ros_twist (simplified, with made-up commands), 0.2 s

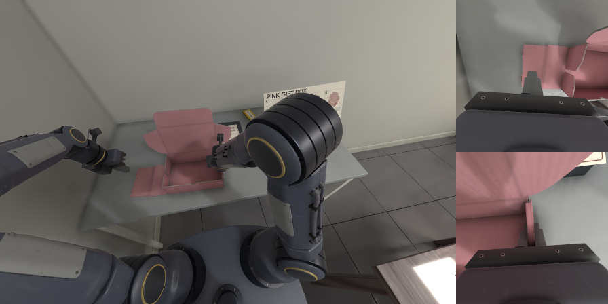R 447 -49 31, 50 -2 -87, -4 -100 0, 9. L 427 327 110, 20 -15 -97, -4 -99 14, 0. Base. Camera 46 -13 622, 61 -11 -79, -18 -98 0

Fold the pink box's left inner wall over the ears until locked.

right_twist: {linear: {x: 0.003, y: -0.012, z: 0.001}, angular: {x: 0.00, y: 0.00, z: 0.00}}
right_gripper: {position: 0.005}
left_twist: {linear: {x: 0.002, y: 0.122, z: 0.014}, angular: {x: -0.24, y: 0.27, z: -0.03}}
left_gripper: {position: 0.000}
cmd_vel: {linear: {x: 0.000, y: 0.000}, angular: {z: 0.00}}
